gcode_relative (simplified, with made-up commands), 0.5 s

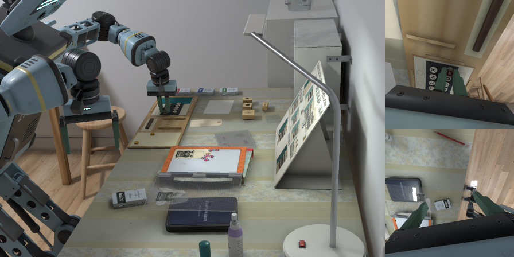R 438 -337 253, -2 -2 -100, -94 -35 2, 110. L 418 469 29, -1 16 -99, -100 -1 1, 16. Base. Camera 936 -1486 808, -19 90 -40, 98 17 -7

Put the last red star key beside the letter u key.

T1 G91 G1 X0.0 Y0.0 Z0.0 A0.0 B0.0 C0.0 S110.0
T2 G91 G1 X0.3 Y-0.3 Z-3.6 A-3.4 B0.0 C0.5 S0.0
